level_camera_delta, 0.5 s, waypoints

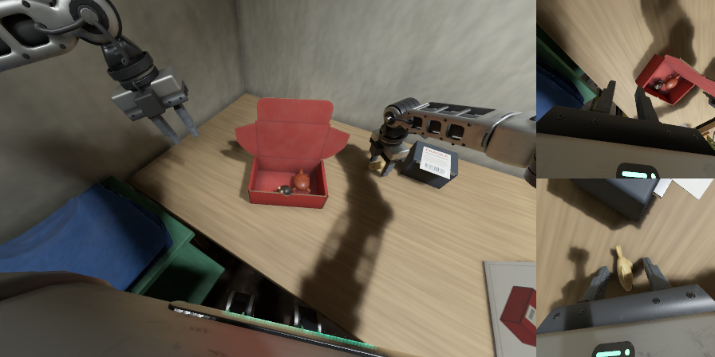R 383 457 415, 22 97 3, 16 -1 -99, 60. L -188 255 326, 22 97 4, 94 -23 26, 35. Base. Head 10 52. Camera 476, 0 79 62, 100 0 0

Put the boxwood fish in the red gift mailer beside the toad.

R500492500500500500440 B500500500
